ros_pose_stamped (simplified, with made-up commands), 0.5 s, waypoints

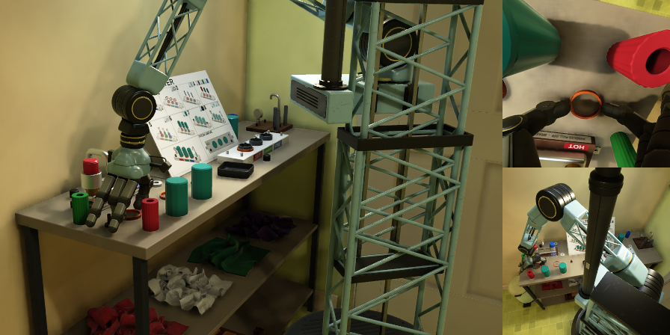R -46 717 862, 2 7 -100, -83 56 2, 50, tips 0 -38 161, 30 125 156, 0 35 162, -30 125 157. Camera -1373 762 1400, 92 -25 -30, -25 -97 3
pose: {position: {x: -0.0465, y: 0.7167, z: 0.8615}, orientation: {x: -0.469, y: 0.883, z: 0.025, w: 0.025}}
gripper: {position: 0.0499}
thumb: {thumb_x: 0.0000, thumb_y: -0.0379, thumb_z: 0.1606}
index: {index_x: 0.0303, index_y: 0.1250, index_z: 0.1564}
middle: {middle_x: 0.0000, middle_y: 0.0353, middle_z: 0.1624}
ring: {ring_x: -0.0303, ring_y: 0.1248, ring_z: 0.1568}

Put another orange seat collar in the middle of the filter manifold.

pose: {position: {x: -0.0464, y: 0.7173, z: 0.8590}, orientation: {x: -0.465, y: 0.885, z: 0.025, w: 0.025}}
gripper: {position: 0.0325}
thumb: {thumb_x: 0.0000, thumb_y: -0.0365, thumb_z: 0.1606}
index: {index_x: 0.0303, index_y: 0.1205, index_z: 0.1604}
middle: {middle_x: 0.0000, middle_y: 0.0272, middle_z: 0.1582}
ring: {ring_x: -0.0303, ring_y: 0.1208, ring_z: 0.1603}
